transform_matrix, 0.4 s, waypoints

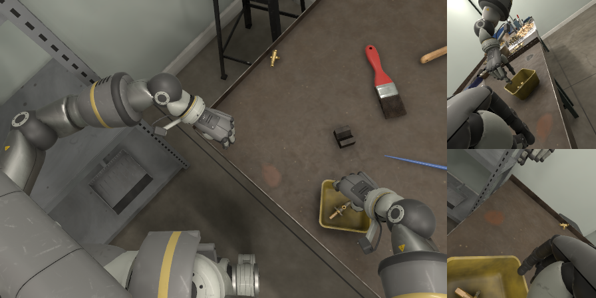R 365 -473 81, 0 1 -100, 81 58 0, 25, tips 13 13 105, 13 65 106, 5 37 62, -8 34 55, -18 33 50. L 492 -206 121, -16 -15 -98, 44 87 -20, 0, tips 8 -40 102, 16 -36 103, 6 -38 53, -9 -36 47, -18 -35 43. Camera 240 -333 875, 30 17 -94, -1 -98 -18
right matrix: -0.584 0.812 -0.001 0.365 0.812 0.584 0.007 -0.473 0.006 0.003 -1.000 0.081; gripper: 0.025; thumb: 0.013 0.013 0.105; index: 0.013 0.065 0.106; middle: 0.005 0.037 0.062; ring: -0.008 0.034 0.055; little: -0.018 0.033 0.050
left matrix: -0.884 0.439 -0.159 0.492 0.461 0.875 -0.147 -0.206 0.075 -0.204 -0.976 0.121; gripper: 0.000; thumb: 0.008 -0.040 0.102; index: 0.016 -0.036 0.103; middle: 0.006 -0.038 0.053; ring: -0.009 -0.036 0.047; little: -0.018 -0.035 0.043

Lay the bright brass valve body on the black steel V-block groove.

right matrix: -0.561 0.827 -0.001 0.384 0.827 0.561 0.016 -0.466 0.014 0.008 -1.000 0.100; thumb: 0.013 0.014 0.105; little: -0.017 0.033 0.050
left matrix: -0.884 0.439 -0.160 0.493 0.461 0.875 -0.147 -0.207 0.075 -0.204 -0.976 0.120; thumb: 0.015 -0.051 0.098; index: 0.016 -0.026 0.098; middle: 0.006 -0.037 0.054; little: -0.018 -0.034 0.044
